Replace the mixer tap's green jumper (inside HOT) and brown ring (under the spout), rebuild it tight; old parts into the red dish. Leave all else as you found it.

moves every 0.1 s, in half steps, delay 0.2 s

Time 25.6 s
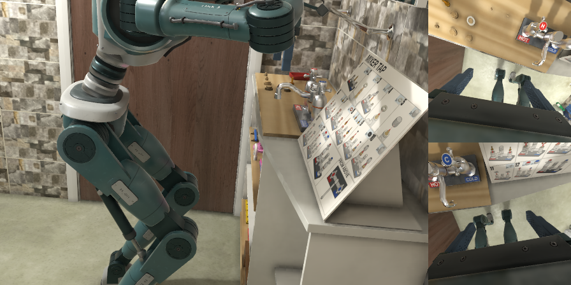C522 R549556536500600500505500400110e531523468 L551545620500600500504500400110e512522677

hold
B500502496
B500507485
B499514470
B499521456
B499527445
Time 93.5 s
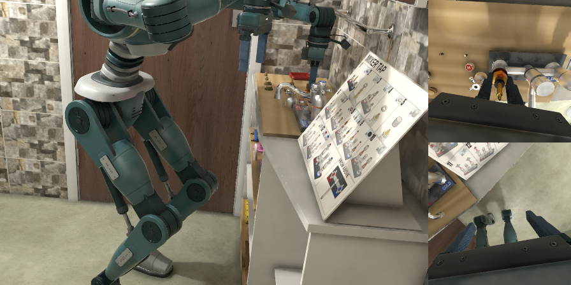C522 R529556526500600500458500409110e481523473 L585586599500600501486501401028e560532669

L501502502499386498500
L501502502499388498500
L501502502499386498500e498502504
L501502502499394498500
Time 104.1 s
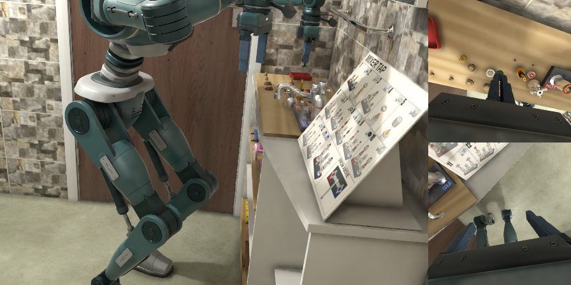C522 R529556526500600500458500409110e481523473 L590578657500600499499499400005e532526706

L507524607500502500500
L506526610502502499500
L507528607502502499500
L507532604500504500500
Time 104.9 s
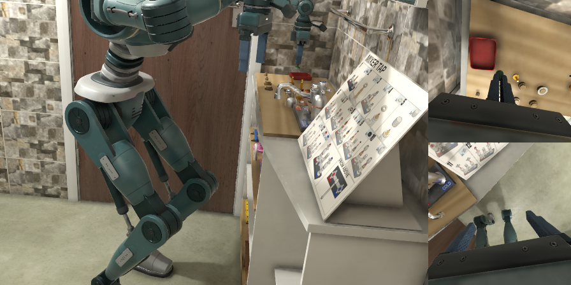C522 R529556526500600500458500409110e481523473 L593589703500600499494499400005e519524713

L501508502
hold
L500500500
L500502500
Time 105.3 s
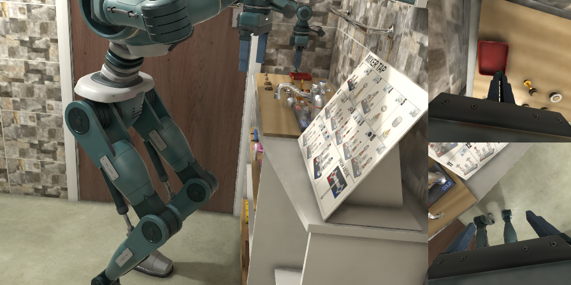C522 R529556526500600500458500409110e481523473 L594595708500600500494500400005e520525713

L504512502
L505522503
L505530503
L503528500499500498500
L502518499
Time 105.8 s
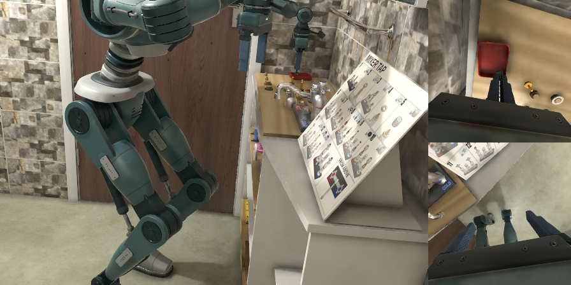C522 R529556526500600500458500409110e481523473 L594597708500600500494500400005e521525713

hold
hold
hold
L500502500500500500516
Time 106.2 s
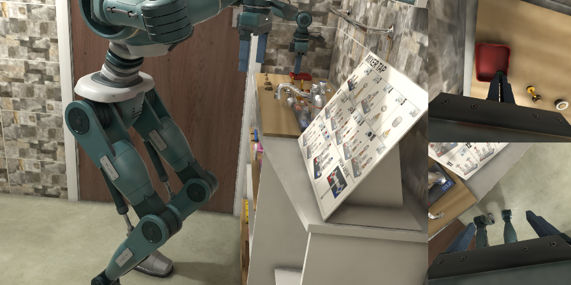C522 R529556526500600500458500409110e481523473 L595601708500600500494500400005e522526712

L500500500
hold
hold
hold
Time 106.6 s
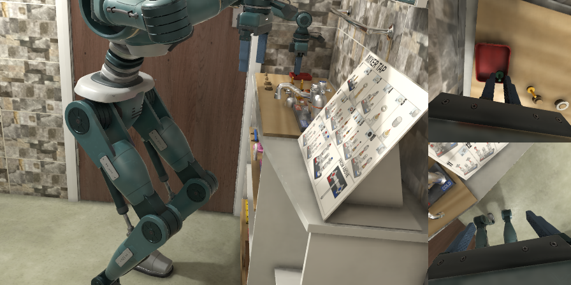C522 R529556526500600500458500409110e481523473 L595601708500600500494500400020e522526712

hold
L495482491
L491464477
L480460449
L471468422
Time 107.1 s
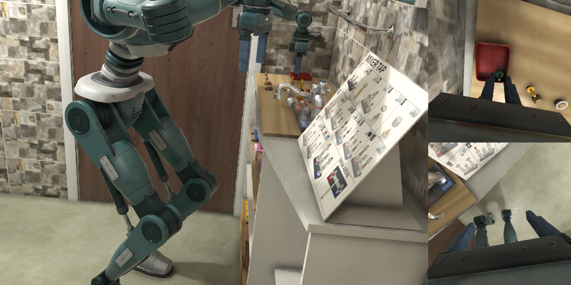C522 R529556526500600500458500409110e481523473 L594600707500600500494500400021e521526712

L467484415
L471502422
L480518449
L491526477
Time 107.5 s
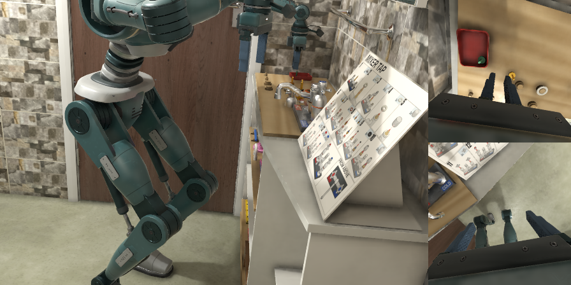C522 R529556526500600500458500409110e481523473 L589593693501600500494500400021e517524714

L496518493
L500508497
hold
hold
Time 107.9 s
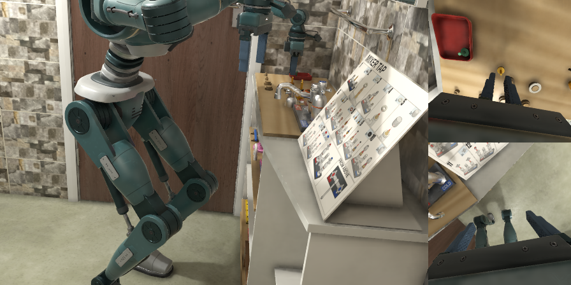C522 R529556526500600500458500409110e481523473 L586597687500600500494500400021e518524714

L503508500
L506518498
L503524497
L502522499
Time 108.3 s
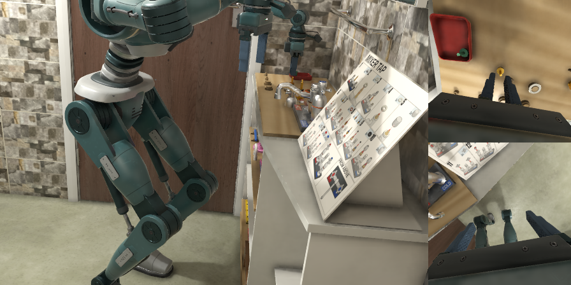C522 R529556526500600500458500409110e481523473 L586598686500600500494500400021e518524714

L500514500
hold
hold
L500498500500500500480
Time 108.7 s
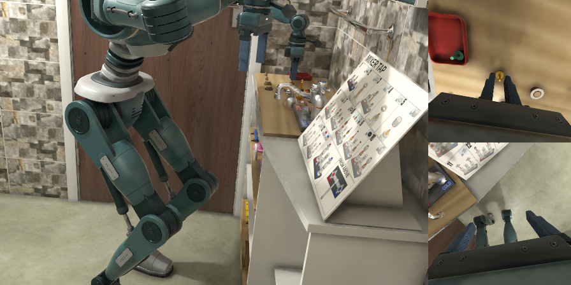C522 R529556526500600500458500409110e481523473 L587602686500600500494500400021e520525713

hold
hold
hold
hold
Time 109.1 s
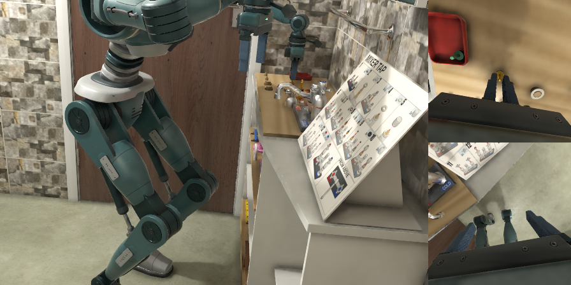C522 R529556526500600500458500409110e481523473 L587602686500600500494500400009e520525713

hold
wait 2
L500482487
L500462469500498500500
L499450443
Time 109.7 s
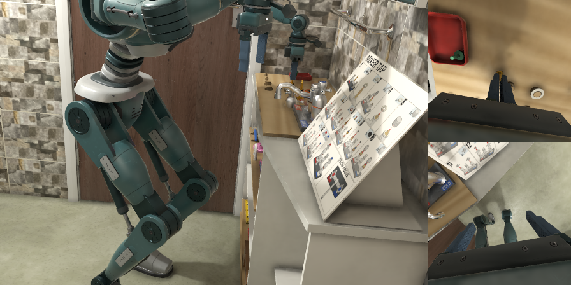C522 R529556526500600500458500409110e481523473 L587601685500600500494500400005e520525713

L499450422500498503500
L500454411500496503500
L500460403500496500500
L498464402
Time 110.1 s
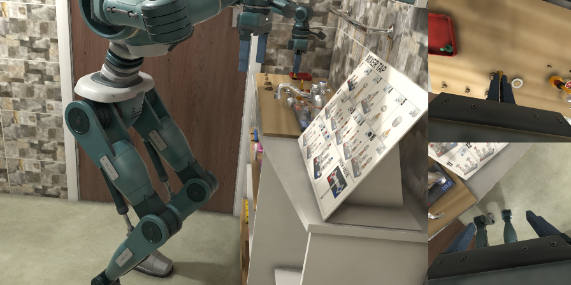C522 R529556526500600500458500409110e481523473 L587591673500600500496500400005e522525712

L498466402500498500500
L500468401498496501500
L501470399
L499474399500498500500e558506451
